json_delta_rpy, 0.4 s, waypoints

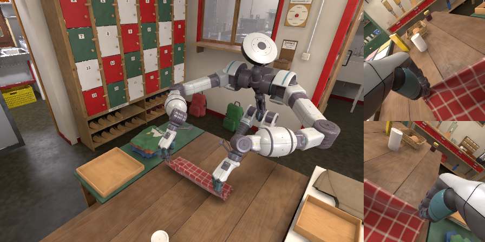R 936 -113 109, 3 0 -100, 100 3 3, 0, tips 21 45 154, 30 60 154, 6 60 154. L 924 238 110, 3 0 -100, -100 -4 -3, 0, tips 21 -48 154, 30 -64 156, 6 -60 154. Base. Camera 1568 564 902, -64 -57 -51, -67 74 2

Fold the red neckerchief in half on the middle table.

{"right": {"position": {"x": 47.4, "y": 1.7, "z": -34.3}, "rotation": {"roll": -0.1, "pitch": 0.6, "yaw": 0.0}, "thumb": {"thumb_x": 2.2, "thumb_y": 18.1, "thumb_z": -5.9}, "index": {"index_x": -0.8, "index_y": -7.7, "index_z": -3.5}, "middle": {"middle_x": 0.4, "middle_y": -3.6, "middle_z": -2.0}}, "left": {"position": {"x": 46.9, "y": 0.7, "z": -35.1}, "rotation": {"roll": 0.0, "pitch": 0.7, "yaw": 0.0}, "thumb": {"thumb_x": 1.6, "thumb_y": -17.3, "thumb_z": -5.9}, "index": {"index_x": -1.1, "index_y": 11.3, "index_z": -4.0}, "middle": {"middle_x": 0.4, "middle_y": 3.9, "middle_z": -2.0}}}
